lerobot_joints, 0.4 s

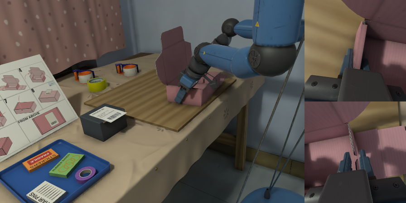R joints -7 -11 106 3 -64 -4, 482 -155 84, 51 12 -85, 18 -98 -3, 22. L joints -31 -6 93 -22 -65 47, 460 73 33, 50 9 -86, 19 -98 1, 13. Torso joints 770. Base. Camera -92 785 434, 65 -64 -41, -74 -67 -11
{"right_j1.pos": -6.9, "right_j2.pos": -10.6, "right_j3.pos": 106.0, "right_j4.pos": 3.5, "right_j5.pos": -63.7, "right_j6.pos": -3.5, "right_grip.pos": 23, "left_j1.pos": -31.1, "left_j2.pos": -5.9, "left_j3.pos": 92.8, "left_j4.pos": -21.8, "left_j5.pos": -64.8, "left_j6.pos": 47.4, "left_grip.pos": 14, "t1.pos": 770.1, "forward.pos": 0.0, "left.pos": 0.0, "turn_left.pos": 0.0}

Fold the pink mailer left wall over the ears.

{"right_j1.pos": 16.4, "right_j2.pos": 0.2, "right_j3.pos": 101.1, "right_j4.pos": 24.4, "right_j5.pos": -87.8, "right_j6.pos": -26.2, "right_grip.pos": 0, "left_j1.pos": -28.7, "left_j2.pos": -7.8, "left_j3.pos": 94.2, "left_j4.pos": -18.0, "left_j5.pos": -59.9, "left_j6.pos": 46.5, "left_grip.pos": 4, "t1.pos": 769.9, "forward.pos": -0.2, "left.pos": -0.1, "turn_left.pos": 0.0}
